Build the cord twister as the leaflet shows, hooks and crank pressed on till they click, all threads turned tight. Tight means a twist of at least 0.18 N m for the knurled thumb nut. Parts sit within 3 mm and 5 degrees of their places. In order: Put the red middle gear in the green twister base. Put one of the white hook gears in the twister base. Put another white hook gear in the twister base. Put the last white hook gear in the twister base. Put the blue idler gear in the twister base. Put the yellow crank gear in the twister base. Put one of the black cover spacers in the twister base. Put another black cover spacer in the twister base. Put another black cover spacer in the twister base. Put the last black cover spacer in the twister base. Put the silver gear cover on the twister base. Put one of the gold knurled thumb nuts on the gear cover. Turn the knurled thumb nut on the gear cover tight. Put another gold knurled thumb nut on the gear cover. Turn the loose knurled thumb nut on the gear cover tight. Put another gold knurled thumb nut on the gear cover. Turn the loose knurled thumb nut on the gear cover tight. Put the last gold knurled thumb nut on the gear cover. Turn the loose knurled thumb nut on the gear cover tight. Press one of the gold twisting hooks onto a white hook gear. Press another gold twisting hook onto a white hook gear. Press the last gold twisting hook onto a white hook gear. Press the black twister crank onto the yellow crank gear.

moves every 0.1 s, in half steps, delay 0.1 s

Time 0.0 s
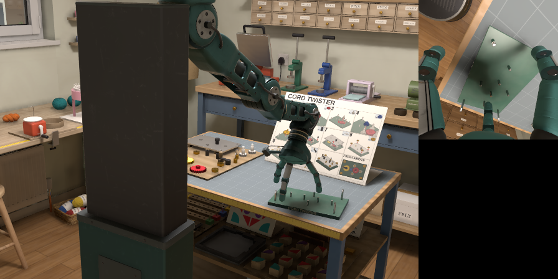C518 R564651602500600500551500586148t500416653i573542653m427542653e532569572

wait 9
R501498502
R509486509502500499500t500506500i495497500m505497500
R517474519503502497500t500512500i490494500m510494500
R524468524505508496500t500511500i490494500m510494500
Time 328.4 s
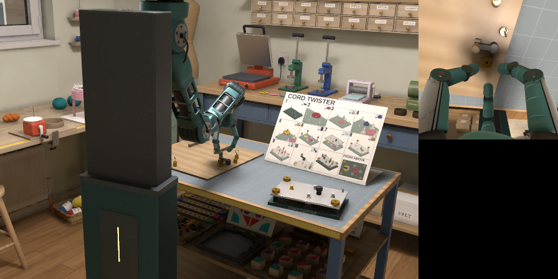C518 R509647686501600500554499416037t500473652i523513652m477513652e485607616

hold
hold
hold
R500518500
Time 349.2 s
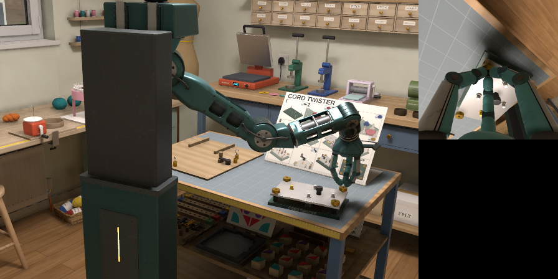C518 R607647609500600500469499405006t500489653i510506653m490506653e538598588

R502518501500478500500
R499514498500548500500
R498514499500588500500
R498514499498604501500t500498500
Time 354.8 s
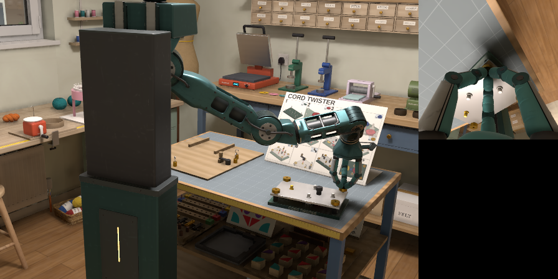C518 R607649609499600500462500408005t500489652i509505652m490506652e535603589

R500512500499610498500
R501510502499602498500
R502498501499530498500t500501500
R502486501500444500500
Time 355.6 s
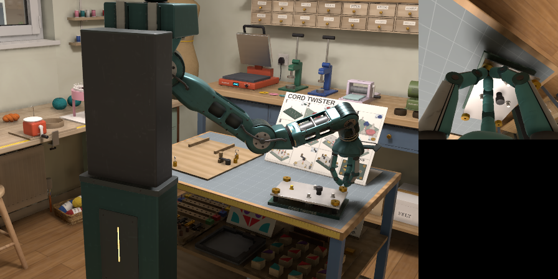C518 R607647609499600499461499408005t500490652i510506653m490506653e537600588

R502520501502430499500
R502512499500464500500
R500512500500490500500t500499500
hold
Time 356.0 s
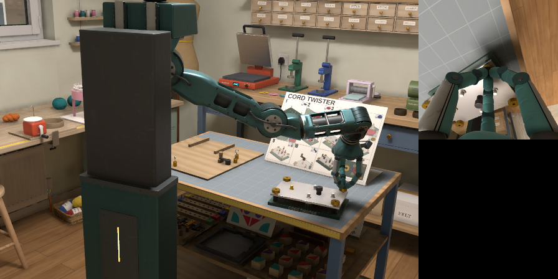C518 R607649610500600500502500400005t500490652i510506652m491505652e542591588

hold
R502514499498540501500
R502514499498580501500
R500514500499598498500
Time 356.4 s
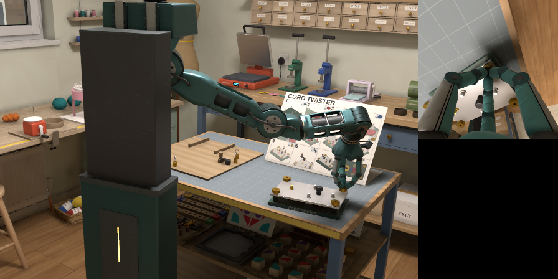C518 R607649610500600500491500400005t500489652i509505652m490505652e540594588

R500514500499606498500
R500512500500610500500
R501510502500608500500
R501500502499546498500t500500501
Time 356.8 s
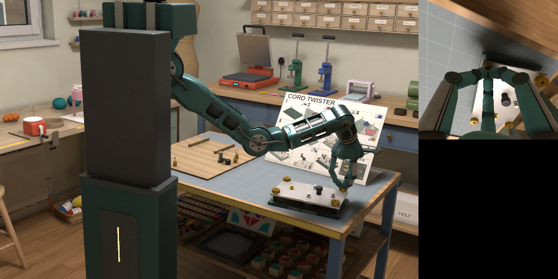C518 R607649609499600500418499442005t500489652i509505652m491505652e530609592

R501488502499458498500
R502484499500408500500
R503488497500396500500
R501504498499400498500
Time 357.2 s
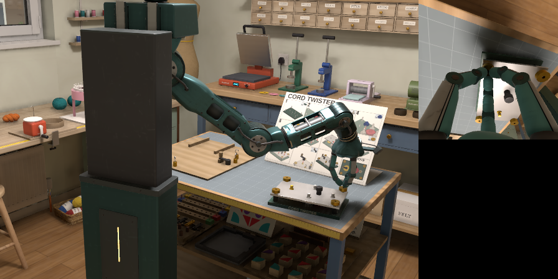C518 R607647610499600499441499419005t500489653i510506653m491505653e535603589

R501518502502410499500
R501522502502434499500
R502514499500500500500
R499514498498562501500t500499500
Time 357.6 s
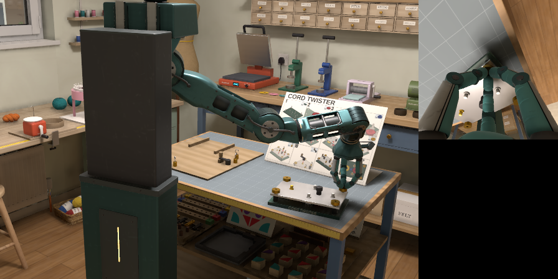C518 R607649610500600500492500400005t500490653i509505653m490506653e540594588

R499516498498594501500
R499516498500606500500
R500514500499610498500
R500510500499604498500
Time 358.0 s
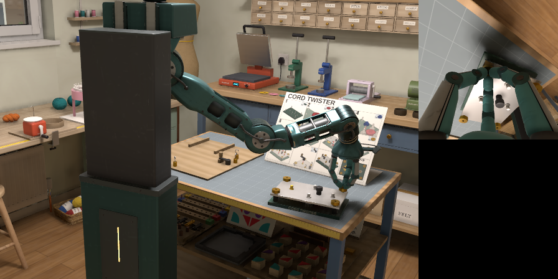C518 R607649610499600500438500422005t500489652i509505652m491505652e533606589

R502500499500538500500
R502486499498452501500
R502484499500406500500
R502492499502396499500
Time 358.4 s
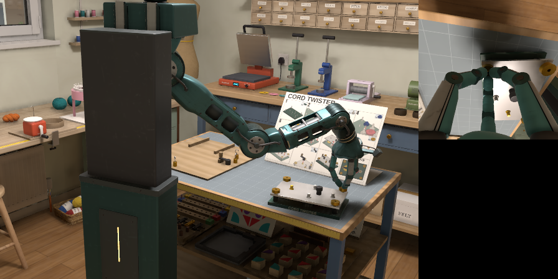C518 R607647610499600499428499431005t500489652i510506653m491505653e533606590

R500506500501402498500
R500516500499410498500
R502520499500438500500
R502514501500506500500
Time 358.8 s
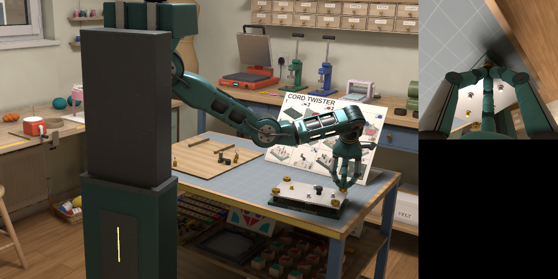C518 R607649610500600499489499401005t500489652i510506653m490505653e540594588

R500514500500568500500
R500514500500596500500
R500514500500606500500
R500512500500610500500
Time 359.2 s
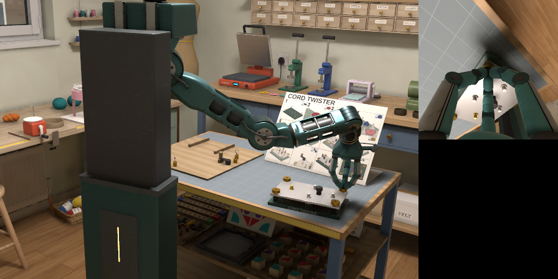C518 R607649609499600500444500417005t500489652i509505652m490506653e532606589

R501510502499600498500
R502498501499530498500
R502486501500446500500
R502484499500404500500
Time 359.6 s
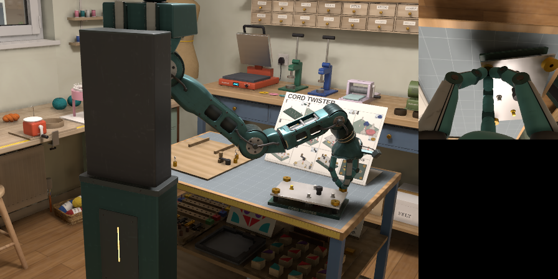C518 R607648610499600500417499444006t500489652i510506653m491505653e531608591

R501492498499396498500
R501506498499402498500
R501518502500412500500
R501522502502444499500
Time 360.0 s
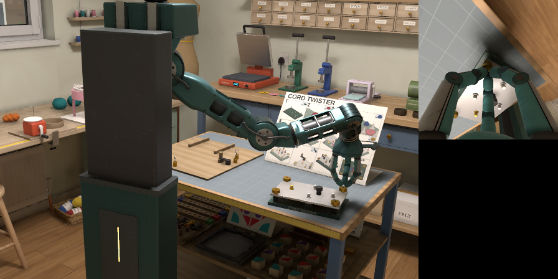C518 R607648609500600499477499403006t500489652i510506653m490506653e539597588

R502514499502514499500
R501514498500572500500
R500514500498598501500
R500514500498606501500
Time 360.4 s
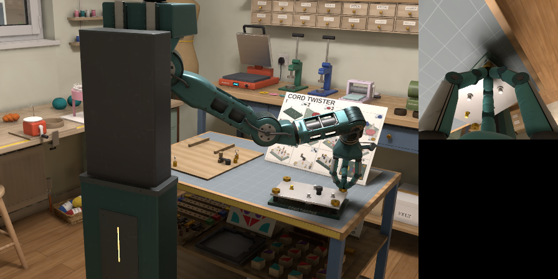C518 R607649609500600500460500408005t500489652i509505652m491505652e534603589

R500512500500610500500
R500508500499596498500
R501496502499520498500
R502486501500440500500
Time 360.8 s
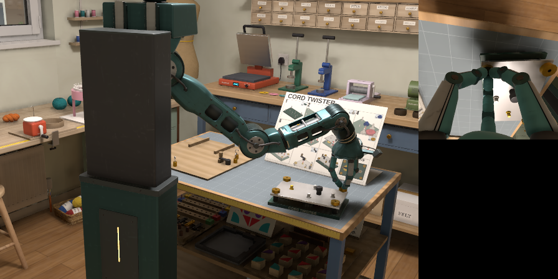C518 R607649610499600500412499453005t500489652i509505652m491505652e529609592

R503484497500402500500
R501494498499396498500
R500508500502404499500
R501520502502412499500
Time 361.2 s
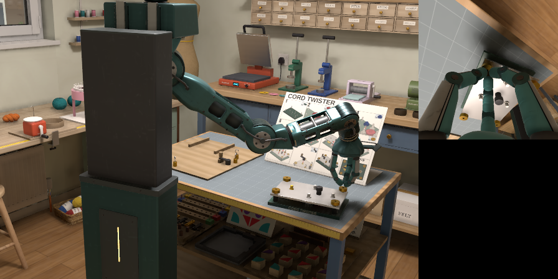C518 R607647609500600499463499407006t500489652i510506653m491505653e537600588

R502520499500450500500
R502514499500522500500
R499514498500576500500
R500514500498598501500
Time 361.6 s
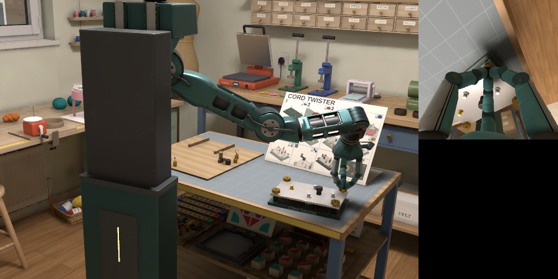C518 R607649610500600500475500403005t500489652i509505652m491505652e536600588

R500514500498608501500
R500512500499610498500
R500508500499590498500
R502496499499512498500
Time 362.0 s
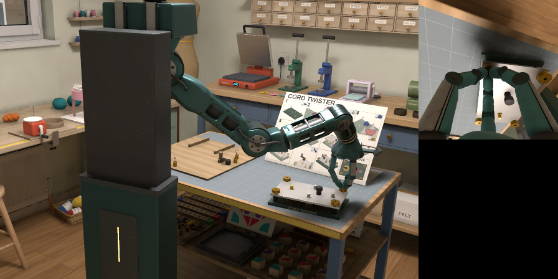C518 R607649610500600500415500448005t500489652i509505652m491505652e529609592

R502484499500434500500
R502484499500400500500
R502496499500396500500
R500510500500404500500
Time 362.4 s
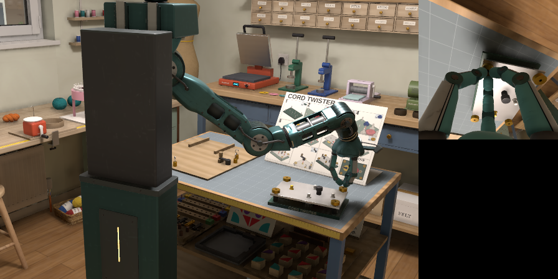C518 R607647609499600499448499415005t500489652i510506653m491505653e535602589

R501520502502414499500
R502520499502458499500
R502514499499528498500
R499514498498578499500
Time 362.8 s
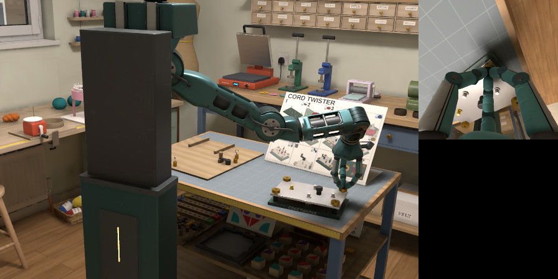C518 R607649610500600500488500401005t500489652i509505652m490505653e539597588

R500514500500600500500
R500514500500608500500
R500512500500610500500
R502506499499584498500
